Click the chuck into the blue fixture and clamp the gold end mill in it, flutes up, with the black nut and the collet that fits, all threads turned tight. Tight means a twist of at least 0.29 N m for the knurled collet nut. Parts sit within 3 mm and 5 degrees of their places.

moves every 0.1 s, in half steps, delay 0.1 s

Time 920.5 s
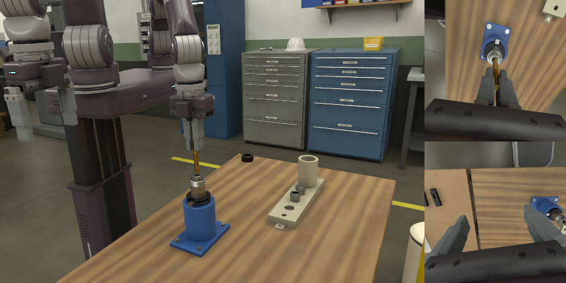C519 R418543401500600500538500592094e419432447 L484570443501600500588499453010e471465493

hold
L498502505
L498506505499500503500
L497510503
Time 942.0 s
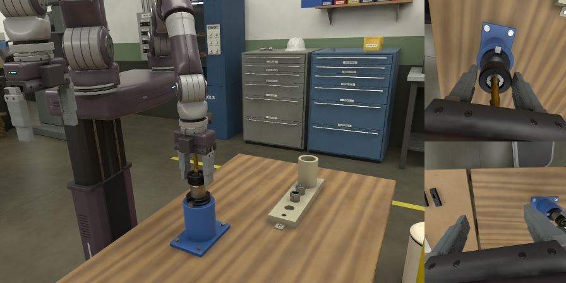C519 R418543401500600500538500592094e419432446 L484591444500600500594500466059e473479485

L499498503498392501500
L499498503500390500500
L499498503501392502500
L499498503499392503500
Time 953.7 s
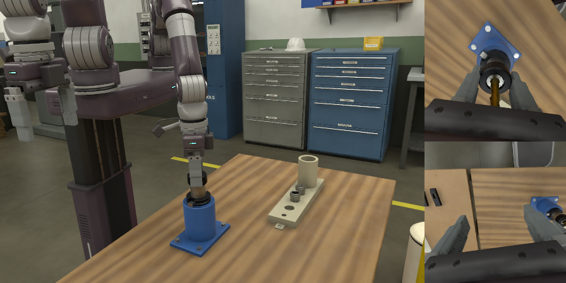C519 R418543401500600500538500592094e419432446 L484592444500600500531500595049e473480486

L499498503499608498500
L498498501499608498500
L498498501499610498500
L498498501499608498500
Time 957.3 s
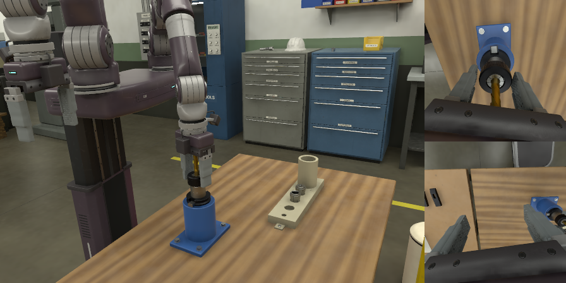C519 R418543401500600500538500592094e419432446 L484592444500600500581501442059e473480486

L501498502500400500500
L500498504498400501500
L500498504498404501500
L499500503500420500500
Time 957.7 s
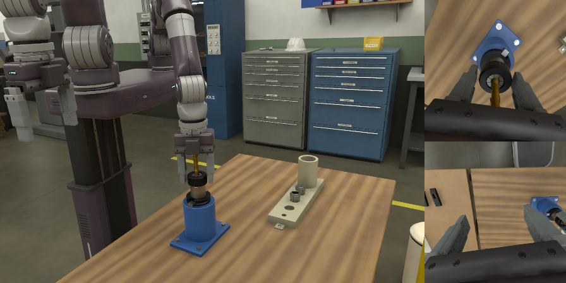C519 R418543401500600500538500592094e419432446 L484592444500600500599500513059e473479486

L499500503500444500500
L499498503500470500500
L499498503500490500500
hold
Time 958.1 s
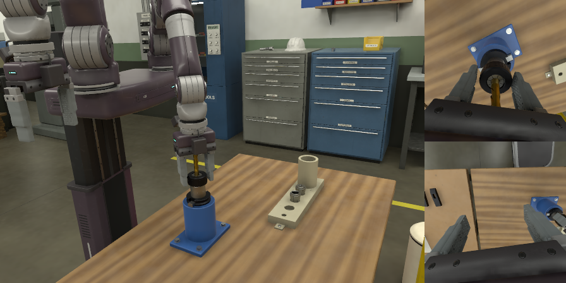C519 R418543401500600500538500592094e419432446 L484592444500600500592500539059e473480486

L499498503500500500460
L500498504500500500460
L499498503498500501460
L499498503498502501490
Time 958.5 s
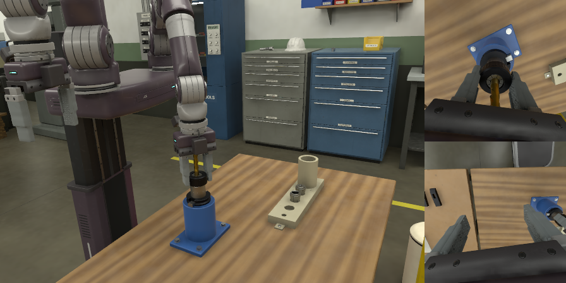C519 R418543401500600500538500592094e419432446 L484592444500600500592500539049e473480486

L499498503498504501490
L499498503500522500490
L499498503500544500500
L499498503500572500500
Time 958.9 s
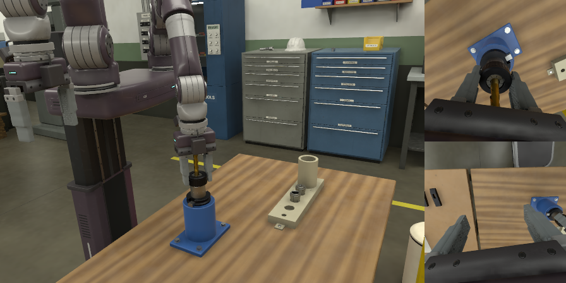C519 R418543401500600500538500592094e419432446 L484592444500600500597500522049e473480486

L499498503500592500500
L499498503500600500500
L499498503500600500500
L499498503500602500500
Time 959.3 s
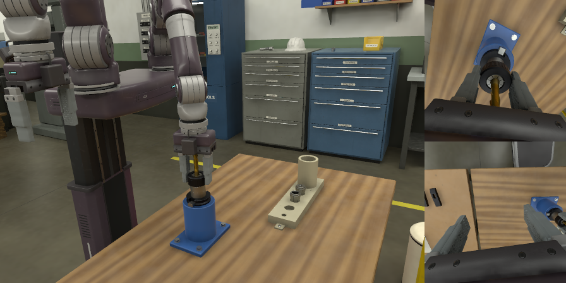C519 R418543401500600500538500592094e419432446 L484592444500600500583500444049e473480486

L499498503500604500500
L499498503499604498500
L499498503499604498500
L499498503499602498500
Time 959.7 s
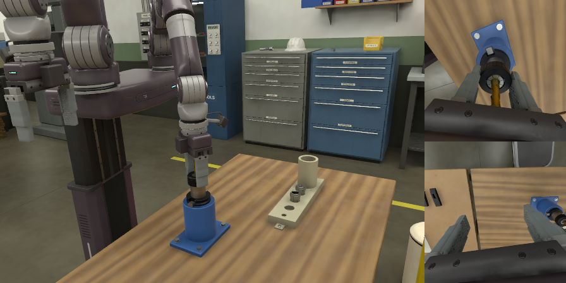C519 R418543401500600500538500592094e419432446 L484592444499600500519500402049e473480486

L499498503499600498500
L499498503499586498500
L499498503499570498500
L499498503499554498500
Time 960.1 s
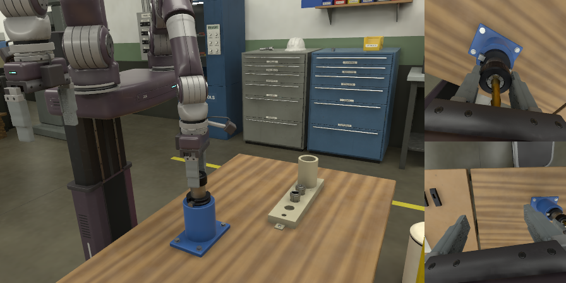C519 R418543401500600500538500592094e419432446 L484592444499600501465500406049e473480486

L499498503499542498500
L499498503499532498500
L499498503499524498500
L499498503499516498500
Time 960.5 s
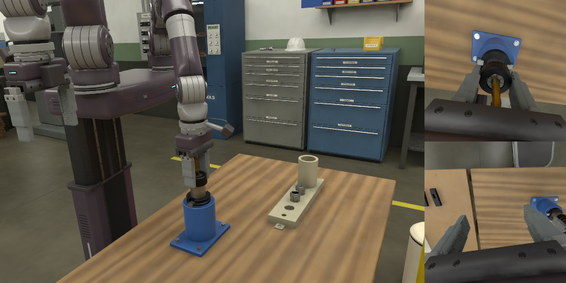C519 R418543401500600500538500592094e419432446 L484592444500600500443500418049e473480486

hold
hold
L498498501500504500517
hold
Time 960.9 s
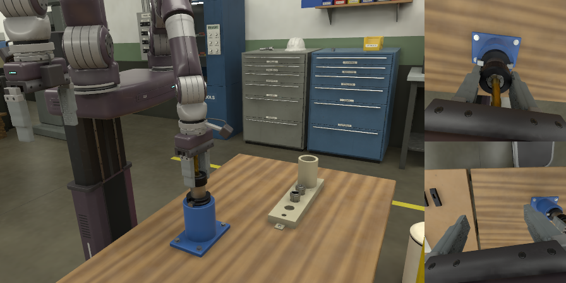C519 R418543401500600500538500592094e419432446 L484592444500600500441500419066e473480486

hold
hold
L501498504500502500528
L501490504
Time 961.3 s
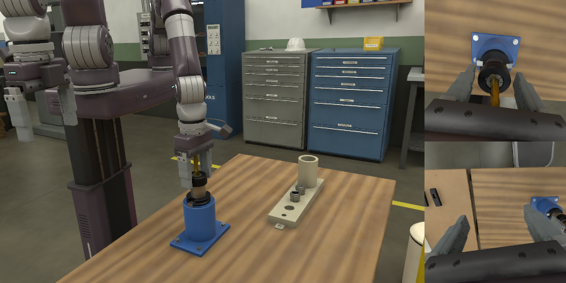C519 R418543401500600500538500592094e419432446 L484592444500600501440501420094e473480486

L499478503
L499458503
L499440503
L499428503
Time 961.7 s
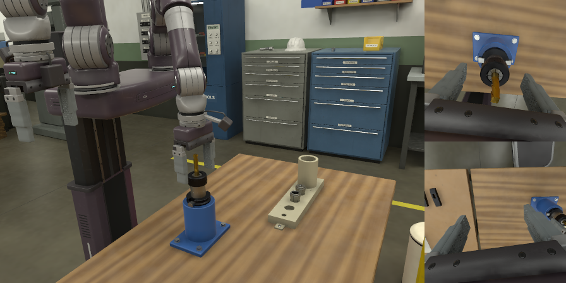C519 R418543401500600500538500592094e419432446 L484582444500600500440500420094e472474488

L503426501
L514434493
L528444483
L536454476
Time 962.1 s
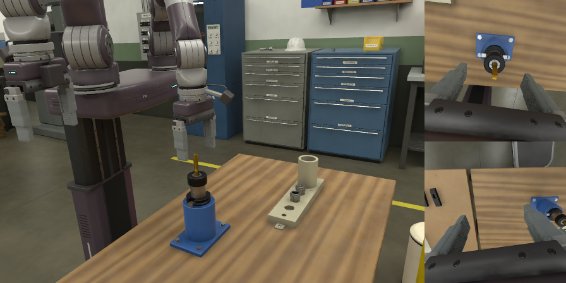C519 R418543401500600500538500592094e419432446 L487569442500600500440500420094e473466492

L541462472
L532472477
L519484489
L507492497
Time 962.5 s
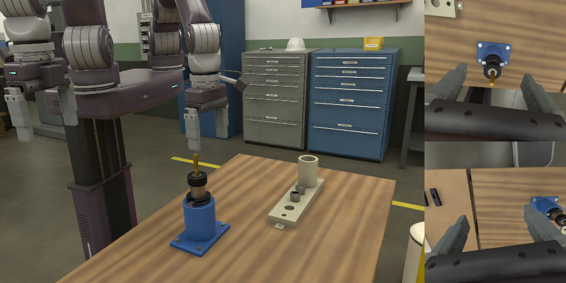C519 R418543400500600500538500592094e419432446 L494563436500600501440500420094e476468492

hold
hold
hold
L499498503
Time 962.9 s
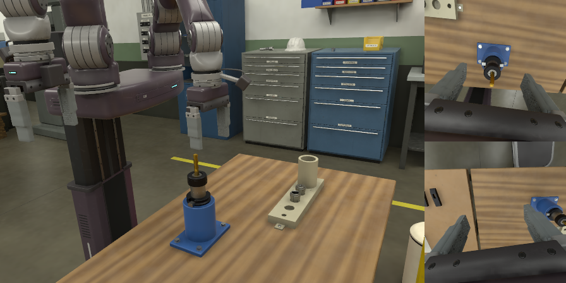C519 R418543401500600500538500592094e419432446 L494563436500600501440500420094e476468492

hold
hold
hold
hold
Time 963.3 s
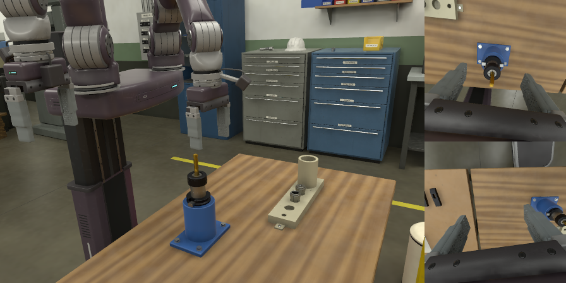C519 R418543401500600500538500592094e419432446 L494563436500600501440500420094e476468492

hold
hold
hold
hold
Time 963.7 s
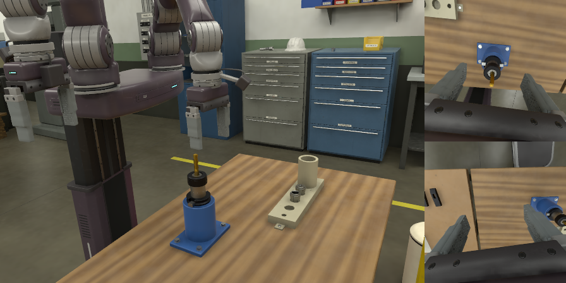C519 R418543401500600500538500592094e419432446 L494563436500600501440500420094e476468492

done
